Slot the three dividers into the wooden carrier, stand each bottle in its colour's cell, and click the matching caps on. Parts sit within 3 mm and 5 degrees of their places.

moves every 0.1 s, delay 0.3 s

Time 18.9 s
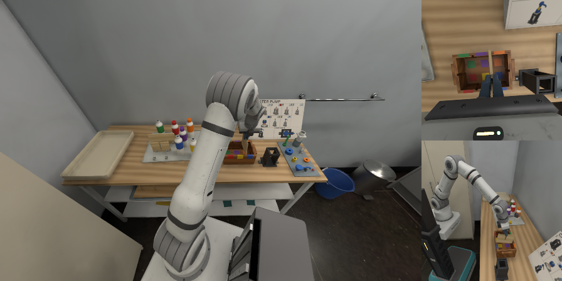C543 R553639412501597526600498503005e512532329 E428543

R500500501
hold
hold
hold
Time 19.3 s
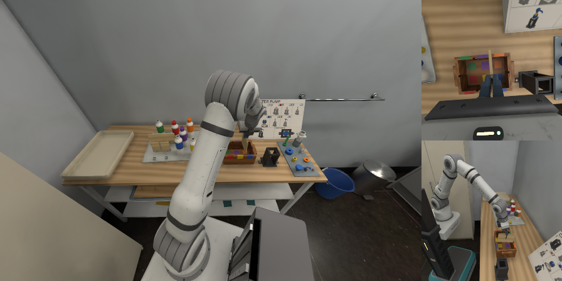C543 R553638413501596529600498503005e512532328 E428543

R500501500501500500500
R500502500502500500500
R500504500
R500505501
R500505502
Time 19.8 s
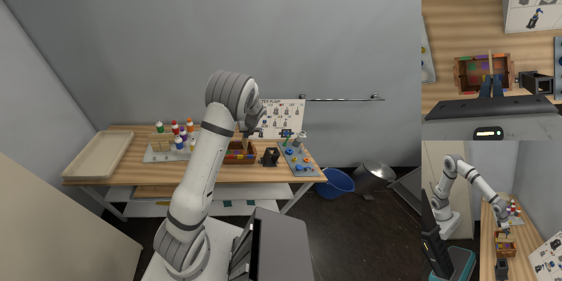C543 R553639413501595530600498503005e512532328 E428543

R500504502
R500503500502500500500
R500504498503500500500
R500504497504500500500
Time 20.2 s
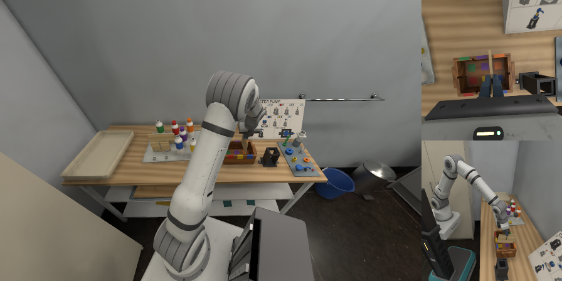C543 R553641414501595530600498503005e513533329 E428543

R500505497504500500500
R500503498503500500500
hold
hold
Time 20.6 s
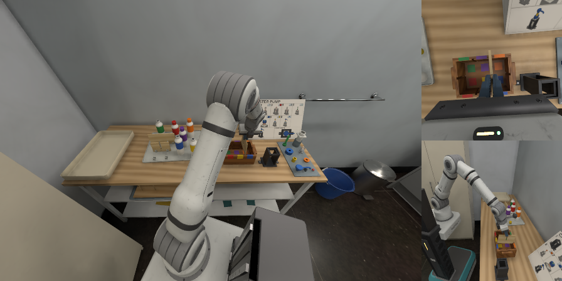C543 R553642413501594535600498503005e513532328 E428543

hold
hold
R499510499502500500500
R499521498503500500500
R500533497503500500500
